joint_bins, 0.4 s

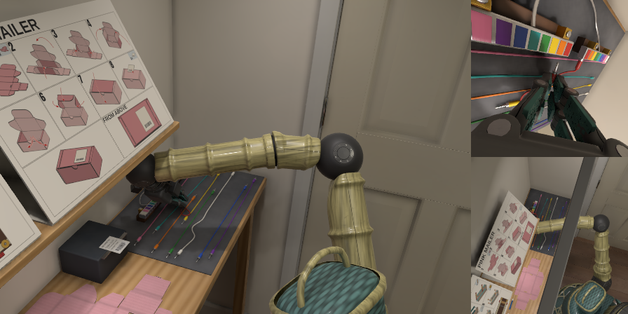R joints 149 22 49 97 -72 -101 23, 716 -190 37, 19 -62 -76, 36 -68 64, 6. Torso joints 98. Base. Camera -118 454 763, 60 -64 -48, -70 -71 6

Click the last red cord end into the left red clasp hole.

127 127 128 127 128 129 128 1 128 128 128 128
